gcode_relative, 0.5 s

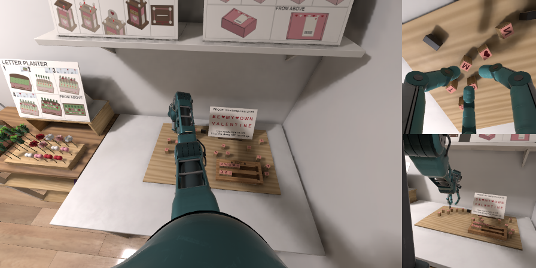R 672 178 92, -2 0 -100, -76 -65 2, 32, tips 0 -24 152, 22 13 152, -20 12 152. Base. Camera 107 8 725, 64 6 -76, 9 -100 0

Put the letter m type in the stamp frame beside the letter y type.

G91 G1 X5.0 Y11.6 Z-11.0 A-0.1 B-0.7 C-0.2 S31.9
